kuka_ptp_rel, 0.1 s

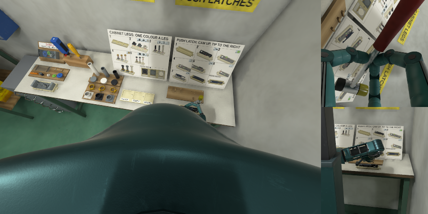R joints 73 -6 108 50 -104 -90, 360 -146 142, 88 47 -2, -1 6 100, 4, tips 0 -19 135, 6 3 137, -5 3 137. Torso joints 705. Camera 87 1 774, 37 1 -93, 3 -100 0

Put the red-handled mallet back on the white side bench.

PTP_REL {A1 -0.97, A2 1.79, A3 -0.71, A4 -3.14, A5 0.51, A6 -2.20}
GRIP(11.8)
